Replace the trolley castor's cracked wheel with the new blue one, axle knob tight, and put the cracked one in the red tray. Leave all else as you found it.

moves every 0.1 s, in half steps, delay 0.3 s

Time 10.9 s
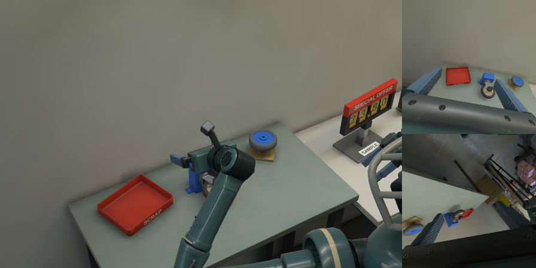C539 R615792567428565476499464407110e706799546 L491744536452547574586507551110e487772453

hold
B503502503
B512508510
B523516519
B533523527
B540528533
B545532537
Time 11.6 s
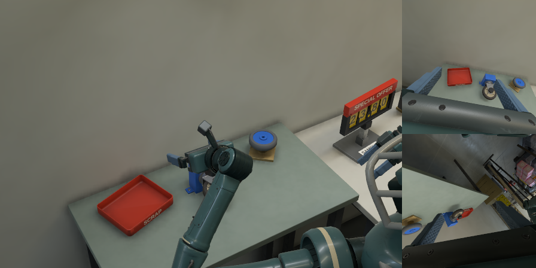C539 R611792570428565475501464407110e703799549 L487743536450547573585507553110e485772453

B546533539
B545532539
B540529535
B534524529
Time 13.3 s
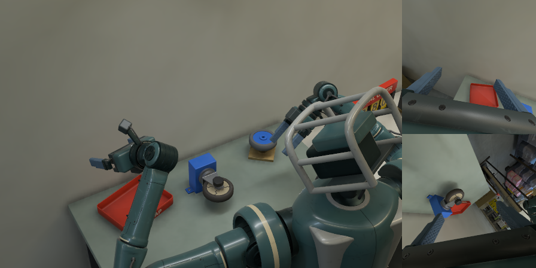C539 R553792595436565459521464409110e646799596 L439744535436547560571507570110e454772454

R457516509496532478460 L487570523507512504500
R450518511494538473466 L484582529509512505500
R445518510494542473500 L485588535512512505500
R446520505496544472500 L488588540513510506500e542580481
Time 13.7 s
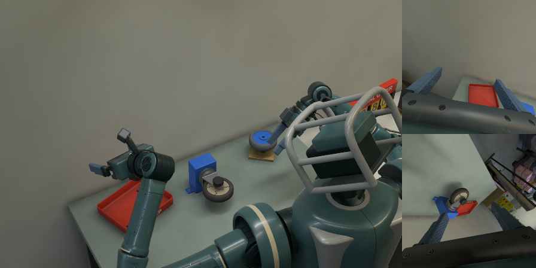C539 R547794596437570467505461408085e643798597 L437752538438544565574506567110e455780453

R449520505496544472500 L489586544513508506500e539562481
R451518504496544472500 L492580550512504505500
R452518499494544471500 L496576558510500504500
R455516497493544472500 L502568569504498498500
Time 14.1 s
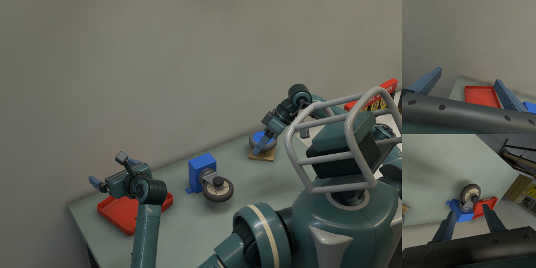C539 R535798598446582483467461414055e631792600 L434771547442535574580504560110e463800450

R456516495494542473500 L506556573495496490500
R460516493496540475500 L509536562485494484500
R463514490496536475500 L509520543478496480500
R467510489496534478500 L507510525475498477500e461422543
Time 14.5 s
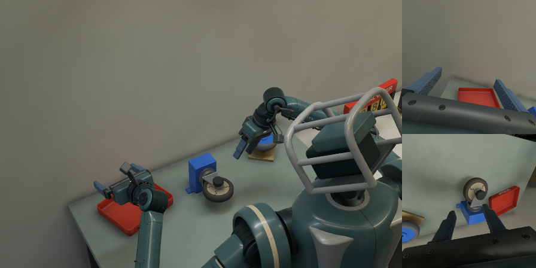C539 R524802598461592495433468433055e616785600 L434788560442532575580501561110e465805451

R465510485496536478500 L502508513472498477500e477466549
R464512483495538476500 L503506508469500477500e486498557
R465510482495536476500e432462462 L507508507468504476500e490508564
R471508482496532478500e442452463 L507504504468506476500e495510568
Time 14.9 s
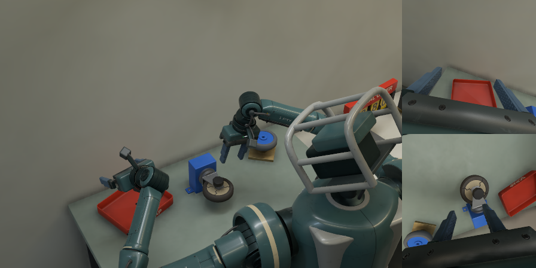C539 R516805595479598501412481456055e600778596 L435792569446552566578499563110e455789461

R477506487498524485500 L507504498468506476500
R484504491498516490500 L506504497468506476500
Re485480489 L506504497469506477500
R499500499 L504502496474506481500e498484541
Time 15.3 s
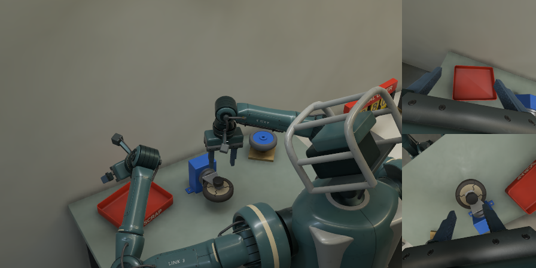C539 R509807591497600501402497481055e585770587 L436794570460575552579500561110e452790475

L504502496482504487500
L501500496488502492500e498486514
L500500497494502495500
hold
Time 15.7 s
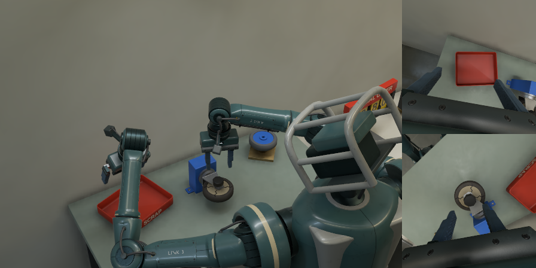C539 R508808590500600500401500486055e581767584 L437795569475590536582500557110e452788487

L500500500
hold
R500504500
R499514499500502500500
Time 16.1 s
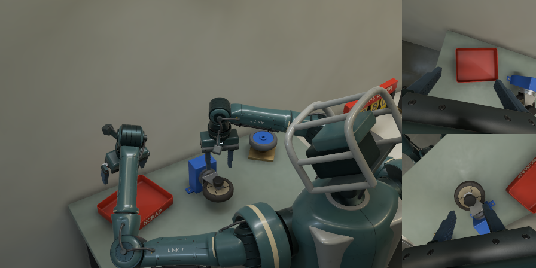C539 R508807590500600500401500485055e581767584 L437795569479592532583499556110e451787489

R497528500
R499542499500502500500
R499550499
R499550499
R499544499
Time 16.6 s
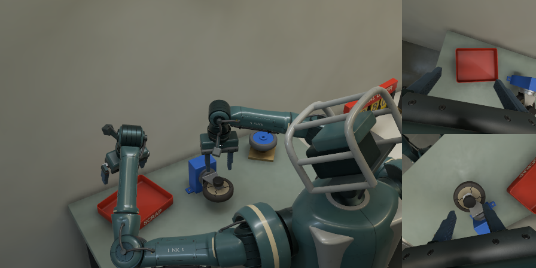C539 R507811590500600500401500486055e581768584 L437795569478592533583499556110e451787489

R500536500
R500526500
R500514500
hold
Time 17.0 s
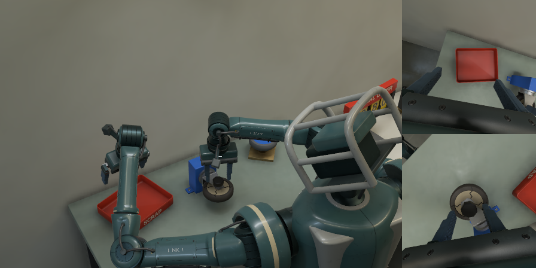C539 R507821590500600500401500487055e582774584 L437795569478592533583499556110e451787489

hold
R500498500500500500467
hold
hold
hold
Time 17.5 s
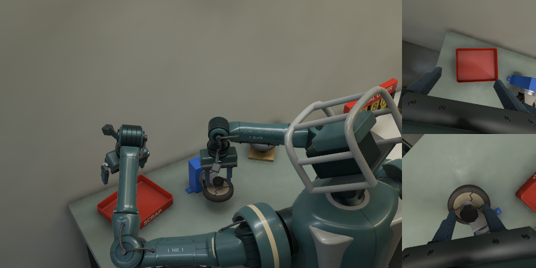C539 R507825590500600500401500487055e582776584 L437795569478592533583499556110e451787489

hold
hold
hold
R500500500500498500500
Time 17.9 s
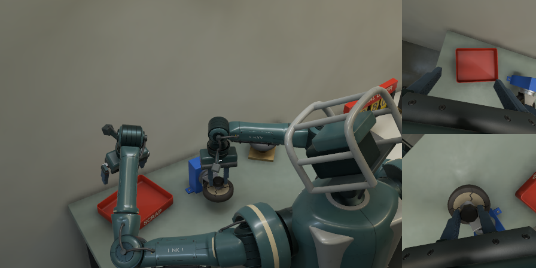C539 R507825590500600500401500487035e582776584 L437795569478592533583499556110e451787489

R500500500500494500500
R500500500500462500500
R500500500500420500500
R500500500500398500500
R500500500500394500500
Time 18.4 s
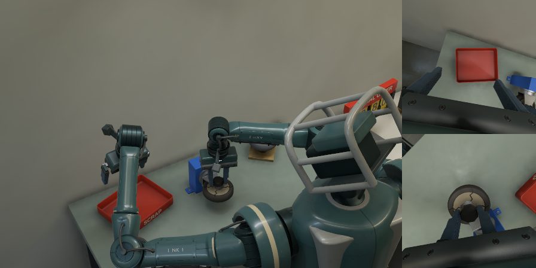C539 R507825590500600500402500482034e582776584 L437795569478592533583499556110e451787489

R500500500500394500500
R500500500500394500500
R500500500500394500500
R500502500499394501500
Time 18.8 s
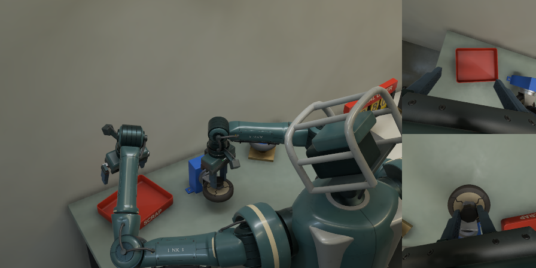C539 R507825590500600500440500420034e582775584 L437795569478592533583499556110e451787489

R501502499499394501500
R500502497500394500500
R500502497500394500500
R500502497499394501500
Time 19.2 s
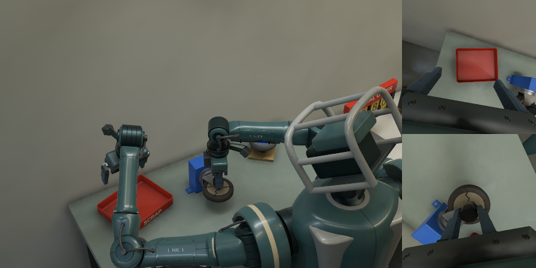C539 R507825590500600500507500400034e582773584 L437795569478592533583499556110e451787489

R501502499500394500500
R501502499500394500500
R500502497500394500500
R500502497500394500500
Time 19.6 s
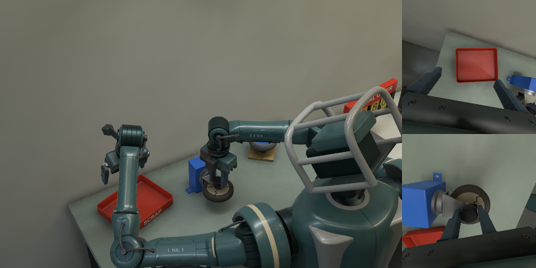C539 R507825590500600500583500444034e582773585 L437795569478592533583499556110e451787489

R501502499499394499500
R501502499499394499500e501508499
R501502499500396500500
R501502499499396499500
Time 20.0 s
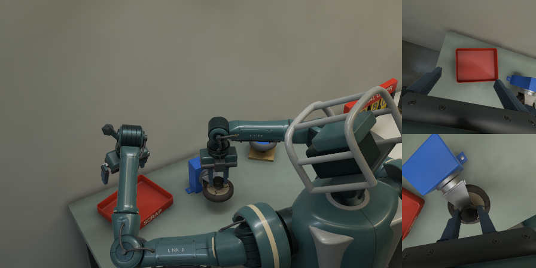C539 R507825590500600500598500522034e582772585 L437795569478592533583499556110e451787489

R501500499499414499500
R501496499500442500500
R501494499500470500500
R501494499499490499500
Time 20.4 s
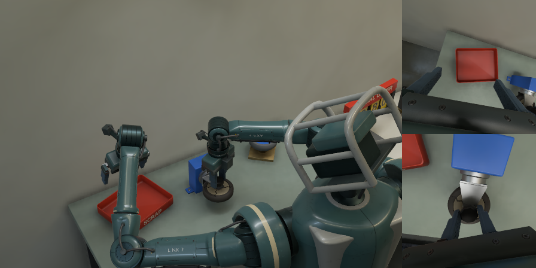C539 R507825590500600500554500584034e582772585 L437795569478592533583499556110e451786489

hold
R501494499500500500500
hold
hold
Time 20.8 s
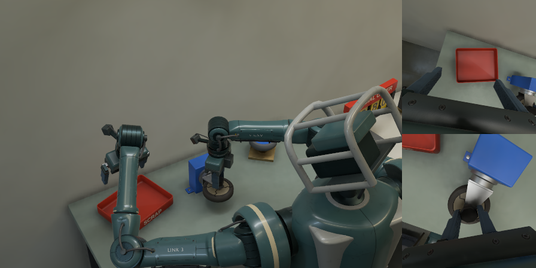C539 R507825590500600500536500593034e582772585 L437795569478592532583499556110e451787489

R501498499500504500511
R501500499500516500500
R501500499499552499500
R500502500499588499500
R500502500500602500500
R500500500500606500500
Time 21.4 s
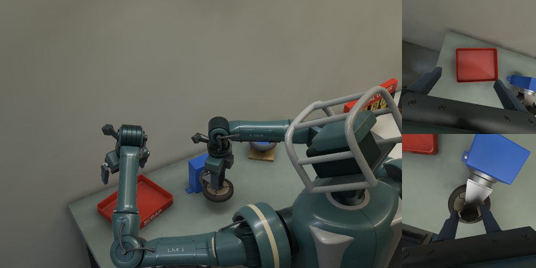C539 R507824590500600500545500589045e582772585 L437795569478592533583499556110e451786489

R500500500500606500500
R500500500500608500500
R500500500500606500500
R500500500500606500500
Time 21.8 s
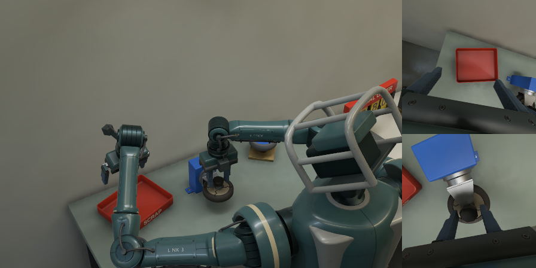C539 R507825590500600500595500531045e582772585 L437795569478592533583499556110e451787489

R500500500500608500500
R500500500500606500500
R500500500500606500500e500508500
R500500500500606500500
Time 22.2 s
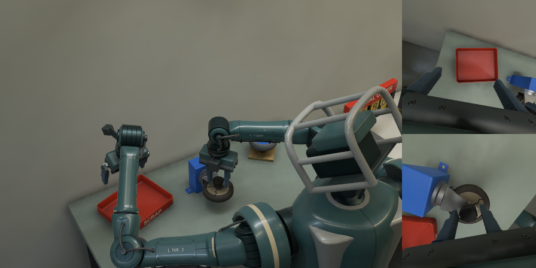C539 R507825590500600500588500452045e582772585 L437795569478592533583499556110e451787489

R500500500500608500500
R500500500500608500500
R500500500500608500500
R500500500500606500500
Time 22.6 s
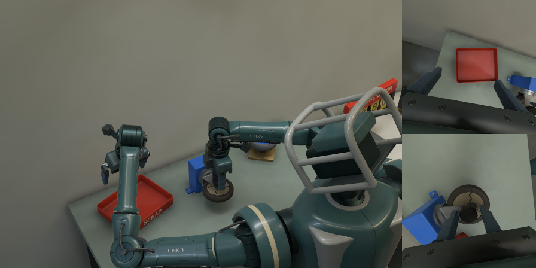C539 R507825590500600500526500403045e582774585 L437795569478592533583499556110e451787489

R500500500500606500500
R500500500500606500500
R500500500500606500500
R500500500499606499500e496510496
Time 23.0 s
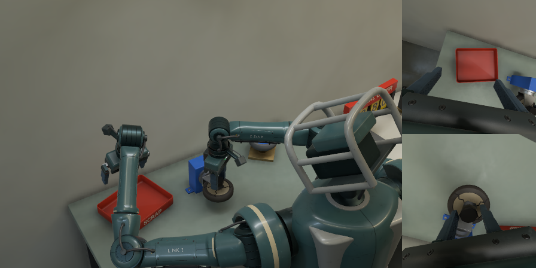C539 R507825590500600500446500416045e582774585 L437795569478592533583499556110e451787489

R500500500499606499500
R500500500500606500500
R500500500501606499500
R500500500500608500500
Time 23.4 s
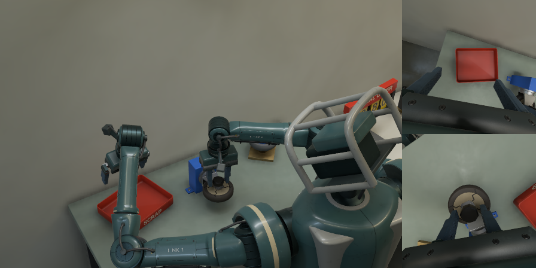C539 R507825590500600500402500481045e582775584 L437795569478592533583499556110e451787489

R500500500500608500500
R500500500500602500500
R499500499500578500500
R500500500500548500500
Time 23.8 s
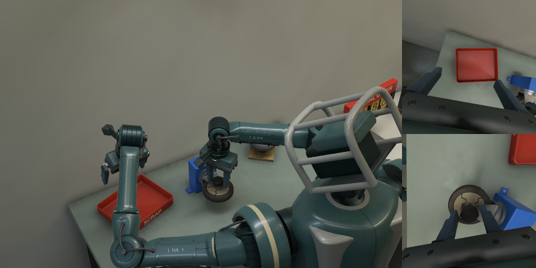C539 R507825590500600500419500559045e582776584 L437795569478592533583499556110e451787489

R500500500500524500500
hold
hold
R500500500500496500478
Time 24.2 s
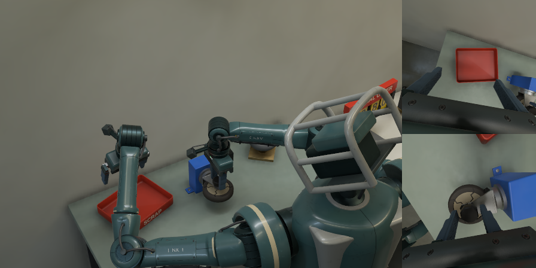C539 R507825590500600500458500591045e582777584 L437795569478592533583499556110e451787489

R500500500500484500500
R500500500500448500500
R501500499500412500500
R501500499500396500500
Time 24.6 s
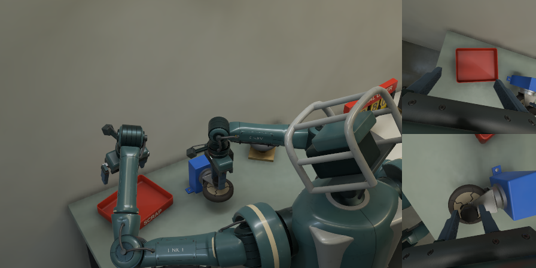C539 R507825590500600500457500590037e582777584 L437795569478592533583499556110e451787489

R501500499499394499500
R501500499500394500500
R501500499500392500500
R501500499500392500500
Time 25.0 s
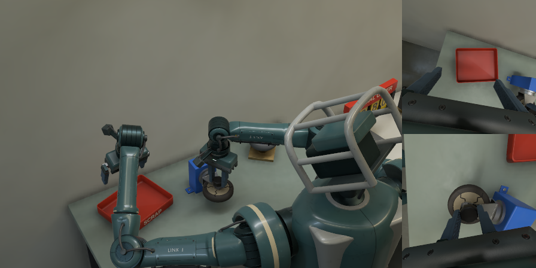C539 R507825590500600500411500545034e582776584 L437795569478592533583499556110e451787489

R501500499500394500500e500504500
R501502499500394500500
R501502499500392500500
R501502499500394500500
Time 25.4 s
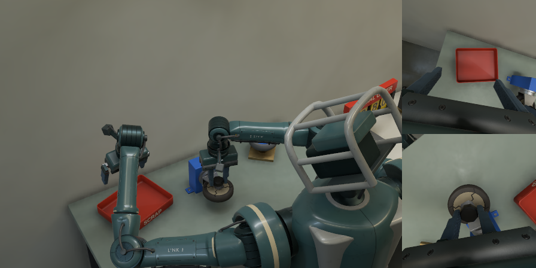C539 R507824590500600500406500466034e582775585 L437795569478592533583499556110e451787489

R501502499500392500500
R501502499500392500500
R501502499500394500500
R501502499500394500500
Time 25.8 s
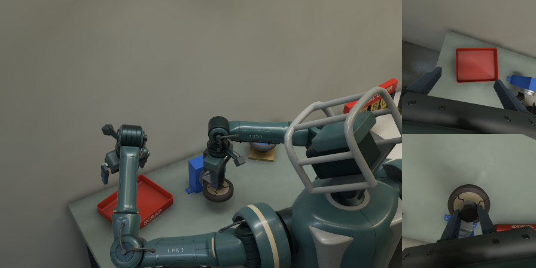C539 R507824590500600500461500408034e582774584 L437795569478592533583499556110e451787489

R501502499500392500500
R501502499500394500500
R501502499500392500500
R501502499500392500500
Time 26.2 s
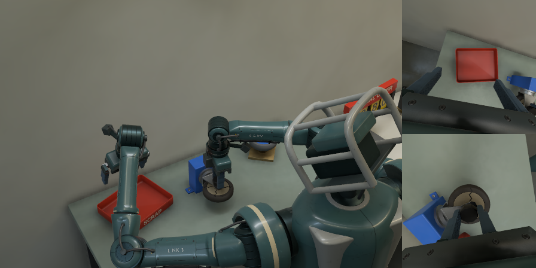C539 R507824590500600500541500409034e582773584 L437795569478592533583499556110e451787489

R501502499500394500500
R501502499500394500500
R501502499500392500500
R501502499500392500500
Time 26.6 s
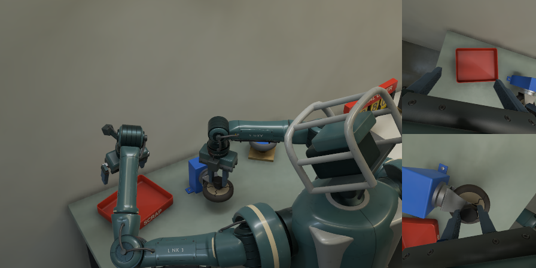C539 R507824590500600500594500467034e582772585 L437795569478592533583499556110e451787489

R501502499500392500500
R501502499500394500500
R501502499499400499500
R501498499499422499500
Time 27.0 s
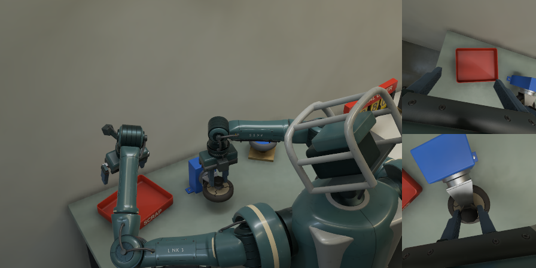C539 R507824590500600500593500538034e582772585 L437795569478592533583499556110e451787489

R501496499500450500500
R501496499500476500500
hold
hold
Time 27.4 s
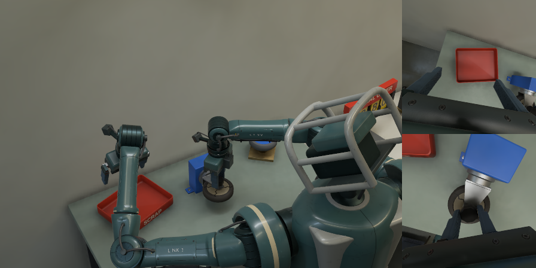C539 R507824590500600501541500591034e582771585 L437795569478592533583499556110e451787489

R501498499499504499511
R501500499499514499500
R501500499500552500500
R500502500500590500500e500508500
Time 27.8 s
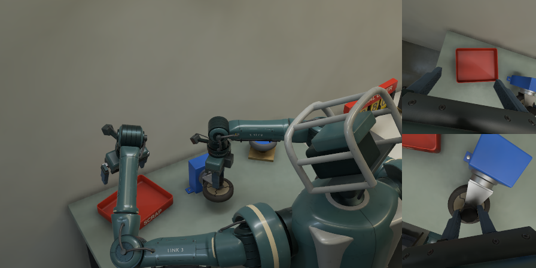C539 R507824590500600501535500594034e582771585 L437795569478592533583499556110e451787489

R499502501500604500500
R500500500500606500500
R500498500500606500500
R500500500500606500500
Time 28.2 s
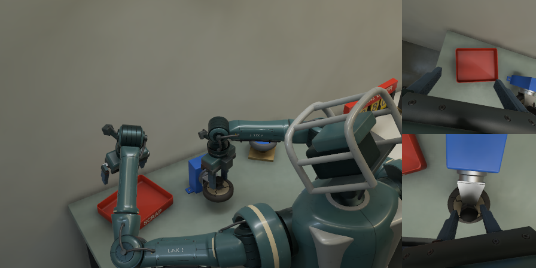C539 R507825590500600500574500567045e582772585 L437795569478592533583499556110e451787489

R500500500500606500500
R500500500500606500500
R500500500500606500500
R500500500500608500500e503510500
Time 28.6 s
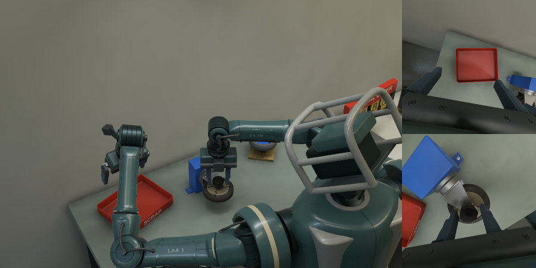C539 R507824590500600500600500492045e582772585 L437795569478592533583499556110e451787489

R500500500500608500500
R500500500500606500500
R500500500500606500500
R500500500500606500500
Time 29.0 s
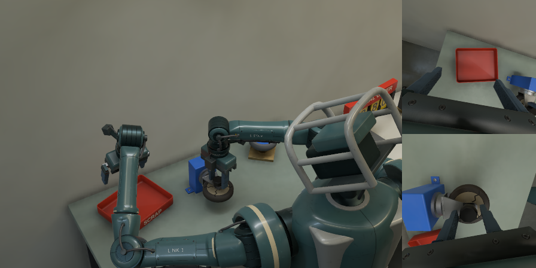C539 R507824590500600500570500428045e582773585 L437795569478592533583499556110e451787489

R500500500500606500500
R500500500500606500500
R500500500500608500500
R500500500500608500500
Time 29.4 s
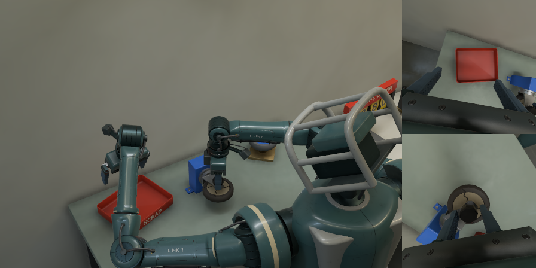C539 R507824590500600500486500401045e582774585 L437795569478592533583499556110e451787489

R500500500500606500500
R500500500500606500500
R500500500499606499500
R500500500499606499500e496510496
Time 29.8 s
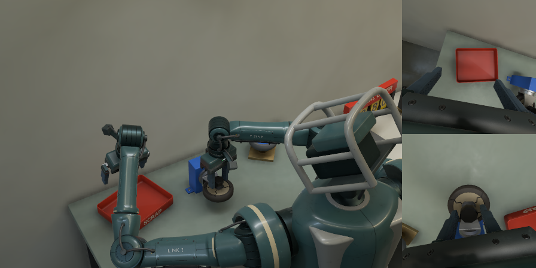C539 R507824590499600500418500443045e582774585 L437795569478592533583499556110e451787489

R500500500500608500500
R500500500500608500500
R500500500500606500500
R500500500501600499500
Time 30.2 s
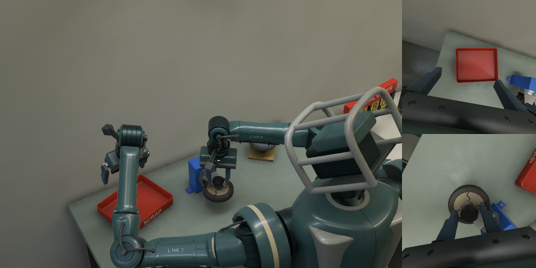C539 R507824590500600500401500510045e582775584 L437795569478592533583499556110e451787489

R500500500500578500500
R500500500500548500500
R500500500500524500500
hold
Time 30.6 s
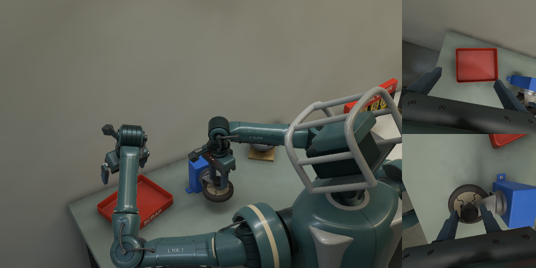C539 R507824590500600500439500579045e582777584 L437795569478592533583499556110e451787489

hold
hold
R500500500499496499478
R500500500499486499500
R500500500500450500500
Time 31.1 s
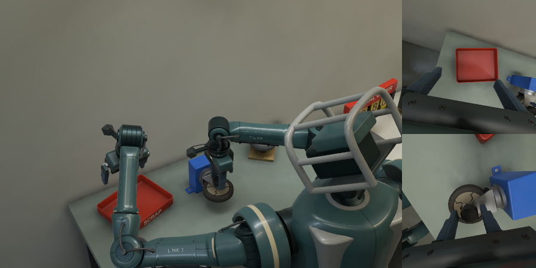C539 R507824590500600500458499591045e582777584 L437795569478592533583499556110e451787489

R501500499500412500500
R501500499500396500500
R501500499500392500500
R501500499500392500500
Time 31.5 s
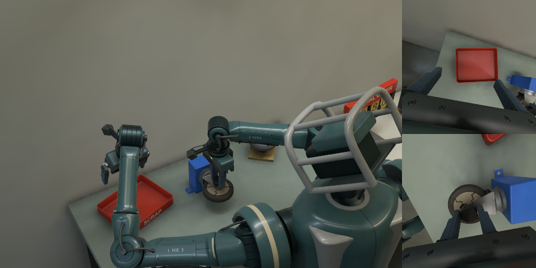C539 R507824590500600500443500582034e581776584 L437795569478592533583499556110e451787489

R501500499499392501500
R501502499499392501500
R501502499499394501500
R501502499499394501500
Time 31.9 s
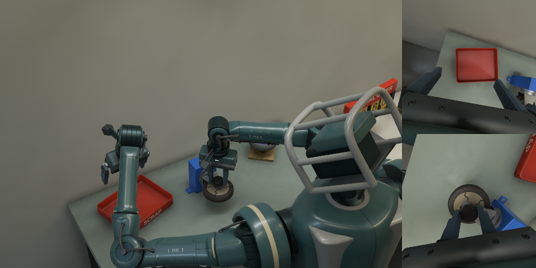C539 R507824590500600500401500516034e582775584 L437795569478592533583499556110e451787489

R501502499499394501500
R501502499499392501500
R501502499499392501500
R501502499500392500500
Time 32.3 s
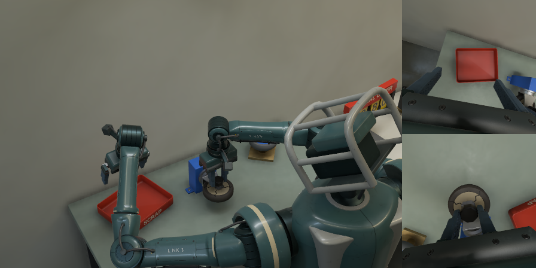C539 R507824590500600500421500439034e582774584 L437795569478592533583499556110e451787489

R501502499499394499500
R501502499499392499500e501506499
R501502499499392499500
R501502499499394499500
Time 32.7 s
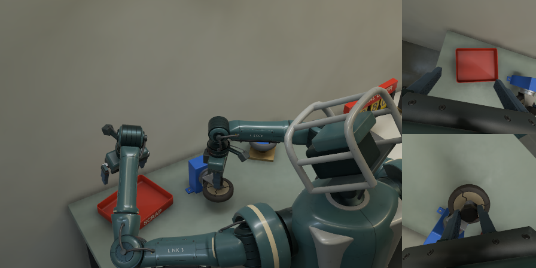C539 R507824590500600501491501400034e582773585 L437795569478592533583499556110e451787489

R501502499499394499500
R501502499499392499500
R501502499499392499500
R501502499500394500500
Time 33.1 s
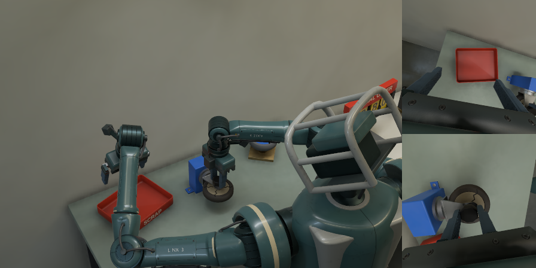C539 R507824590500600500558501419034e582773585 L437795569478592533583499556110e451787489

R501502499500394500500
R501502499499392499500
R501502499500394500500
R501502499500394500500
